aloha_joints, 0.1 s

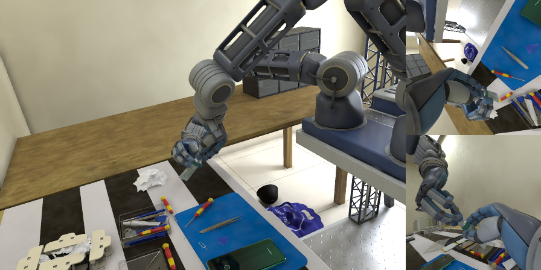R joints -117 -83 -122 104 -119 -46 79, 706 -105 830, 1 98 -21, 83 11 54, 15, tips 11 26 105, 19 53 105, 5 53 105, -8 36 47. L joints -15 33 2 97 -146 -52 -3, 689 -87 855, 54 -35 -77, 84 29 46, 0, tips 16 -33 105, 20 -48 106, 5 -44 105, -8 -35 49. Torso joints 412. Camera 916 557 1225, -31 -85 -42, -91 39 -11
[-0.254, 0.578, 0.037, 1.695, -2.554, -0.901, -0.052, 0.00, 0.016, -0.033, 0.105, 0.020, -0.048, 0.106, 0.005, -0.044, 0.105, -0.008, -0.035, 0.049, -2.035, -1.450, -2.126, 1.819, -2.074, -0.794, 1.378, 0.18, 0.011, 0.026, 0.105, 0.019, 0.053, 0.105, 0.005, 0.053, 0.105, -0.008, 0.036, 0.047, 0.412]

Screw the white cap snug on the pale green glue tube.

[-0.253, 0.577, 0.037, 1.696, -2.553, -0.900, -0.053, 0.08, 0.016, -0.029, 0.104, 0.020, -0.052, 0.106, 0.005, -0.048, 0.105, -0.008, -0.035, 0.050, -2.035, -1.450, -2.126, 1.819, -2.075, -0.795, 1.379, 0.01, 0.012, 0.034, 0.102, 0.019, 0.049, 0.104, 0.005, 0.051, 0.104, -0.008, 0.036, 0.047, 0.412]
